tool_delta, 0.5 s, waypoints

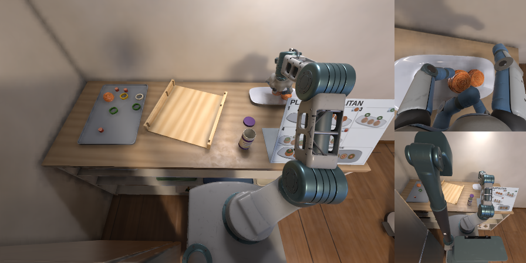R 449 631 681, 33 87 37, 75 0 -66, 45, tips 0 -30 157, 100 0 155, 0 35 160, 24 0 99. Base. Head 0 58. Camera 699, 0 84 54, 100 0 0

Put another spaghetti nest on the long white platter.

R486504520500500500486t500511496i500500500m500482494r500500500 B500500500
